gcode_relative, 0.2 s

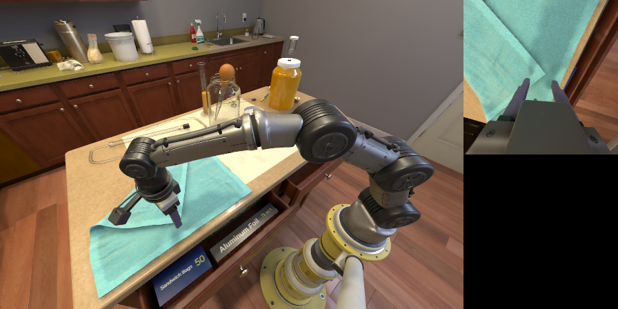R 337 452 55, 7 1 -100, -98 -21 -7, 46. Camera 66 450 497, 58 -44 -69, -61 -80 0

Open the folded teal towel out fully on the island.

G91 G1 X1.2 Y-1.6 Z-6.5
